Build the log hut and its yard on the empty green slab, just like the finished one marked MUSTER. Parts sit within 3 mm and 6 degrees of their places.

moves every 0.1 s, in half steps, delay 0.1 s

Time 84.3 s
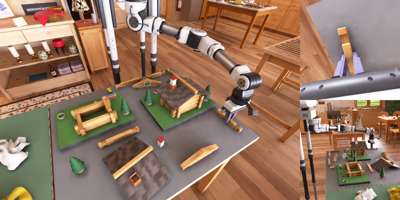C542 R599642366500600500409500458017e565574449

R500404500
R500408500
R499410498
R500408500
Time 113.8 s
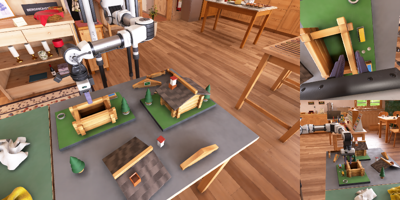C542 R430618379501600500451501587030e496558439

R555478556
R567494573
R572500579
R574502578e569508578
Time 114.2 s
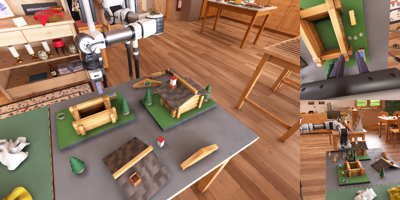C542 R442614392501600499452501587030e508555449

R574504578
R574508578
R574508578503502501500
R573510581
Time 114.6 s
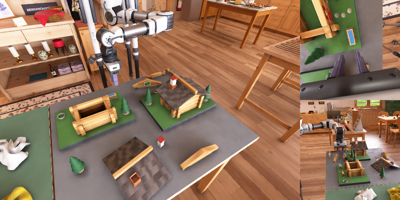C542 R458615409501600499452501588030e523556468

R572512579
R574512578
R574512578
R574514578
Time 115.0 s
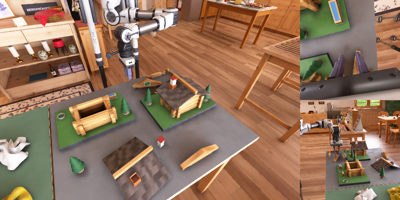C542 R474618426501600500452501588030e533556491

R573514576
R573514576500500500500e505514624
R571516577
R571518577
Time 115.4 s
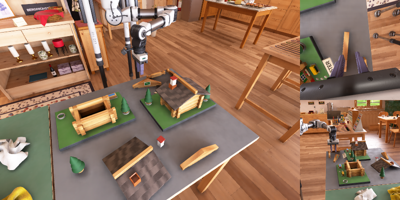C542 R490621443500600500452501588030e535558518

R570528574
R568538570
R563544564
R556544558
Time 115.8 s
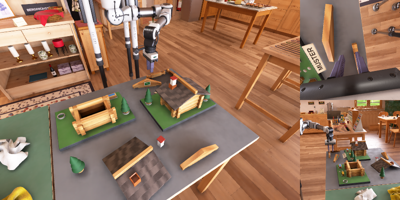C542 R505628459500600500452500588030e531560543

R543538546e474514558
R530528532e481514540
R517514517
R505504506
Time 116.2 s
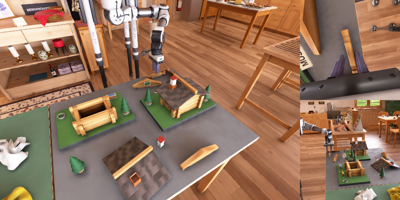C542 R513635468500600500452500588030e525563556

hold
hold
R502518499
R502536499
R502538499
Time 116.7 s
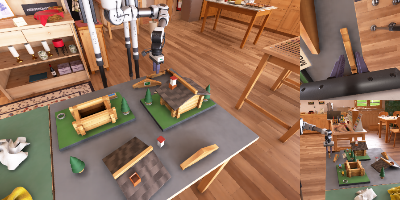C542 R514637469501600500452500588030e525563557

R500530500
R500516500
hold
hold
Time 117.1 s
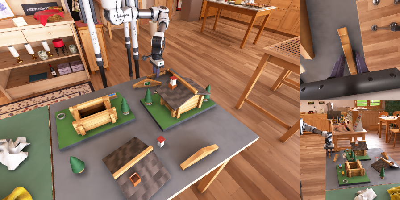C542 R514643468501600500452500588030e525566556

R500500500500500500470
hold
hold
hold
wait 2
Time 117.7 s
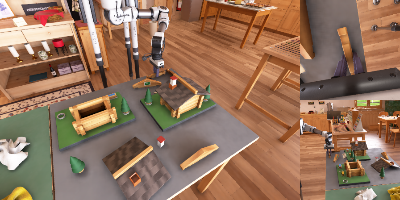C542 R514643468501600500452500588017e525566556

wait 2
R500470500
R496442497
R482440486500492500500e508478488
R462450471502482499500e519490465
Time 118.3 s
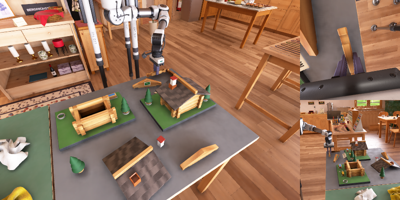C542 R514637468501600500452500588017e525563556

R445450453502472499500
R434448443501466502500
R426458435501462502500
R421470431500458500500
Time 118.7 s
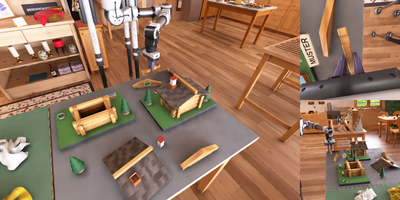C542 R503625459501600501436500577017e530560544

R422478426498456501500
R425480425499456503500
R428480421500456500500e505502372
R429482418500456500500
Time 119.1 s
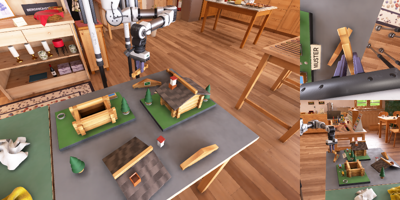C542 R486620443500600501415500553017e535559518

R434484414498456501500
R439484411498456501500
R442482408500456500500
R445484406500456500500
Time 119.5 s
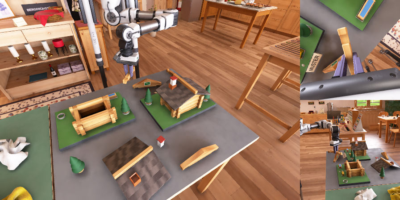C542 R472616424500600501403500522017e532558491

R451486404497456499500
R454488402497456499500
R458496400497456499500
R462506399497458499500
